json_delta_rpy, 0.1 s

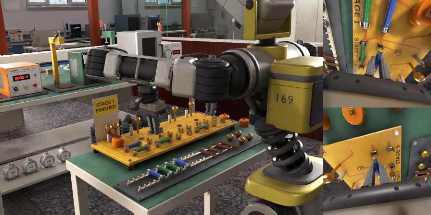R 454 -255 70, 0 18 -98, -100 -1 0, 12. L 451 61 70, 0 -17 -99, 100 1 0, 12. Base. Camera -460 820 483, 73 -63 -27, -66 -75 -3

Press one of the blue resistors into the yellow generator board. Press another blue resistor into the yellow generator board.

{"right": {"grip": 0.00}, "left": {"grip": 0.00}}
